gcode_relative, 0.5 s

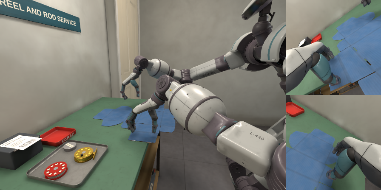R 837 -108 927, -21 10 -97, 98 1 -21, 77, tips 21 9 153, 30 107 154, 6 107 154. L 669 228 861, 0 0 -100, -100 0 0, 82, tips 22 -7 153, 30 -109 155, 6 -110 154. Base. Camera 518 856 1211, 23 -94 -27, -97 -23 -1

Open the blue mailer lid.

T1 G91 G1 X92.2 Y63.4 Z26.8 A4.6 B1.7 C-0.7 S77.5
T2 G91 G1 X-1.4 Y2.0 Z-16.3 A-0.1 B-0.4 C-0.1 S82.6
